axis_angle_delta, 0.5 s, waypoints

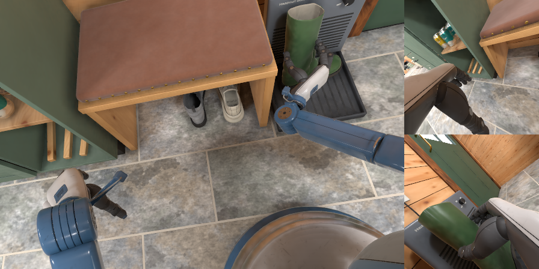R 488 -696 258, 73 -68 -9, -66 -74 14, 93, tips 23 13 179, 29 128 181, 6 126 178, -18 132 173, -40 134 152. L 664 111 417, 0 0 -100, -100 0 0, 136, tips 21 15 175, 30 -148 177, 6 -149 178, -18 -150 173, -40 -147 146. Camera 284 -25 1112, 34 -21 -92, -79 -60 -15

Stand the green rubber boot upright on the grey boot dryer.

right position: -0.1 -0.1 0.0; rotation: -0.53 0.84 0.13 0.9; gripper: 13.6; thumb: -0.1 -3.2 -0.5; index: 0.0 2.3 -0.7; middle: 0.0 2.1 0.0; ring: 0.0 1.7 0.0; little: 0.1 1.2 -0.6
left position: 0.0 0.0 -0.1; rotation: 0.96 0.22 0.19 0.4
